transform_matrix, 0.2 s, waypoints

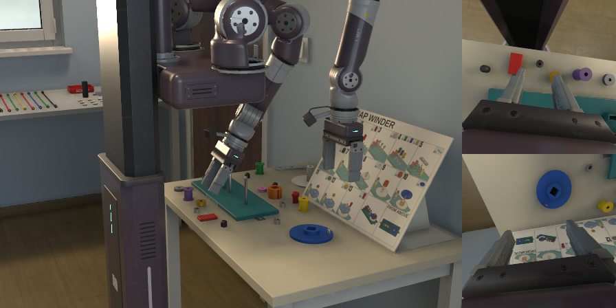R 296 -260 170, 0 0 -100, 0 100 0, 94. L 92 59 61, -51 5 -86, 6 100 2, 50. Base. Camera -543 -1440 629, 40 87 -28, 91 -42 0
right matrix: -1.000 0.000 -0.002 0.296 0.000 1.000 0.000 -0.260 0.002 0.000 -1.000 0.170; gripper: 0.094
left matrix: -0.860 0.055 -0.508 0.092 0.037 0.998 0.046 0.059 0.510 0.021 -0.860 0.061; gripper: 0.050
base: 0.000 0.000 0.000

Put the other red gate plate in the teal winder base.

right matrix: -1.000 0.000 -0.002 0.296 0.000 1.000 0.001 -0.260 0.002 0.001 -1.000 0.170
left matrix: -0.857 0.042 -0.513 0.078 0.031 0.999 0.030 0.022 0.514 0.010 -0.858 0.052
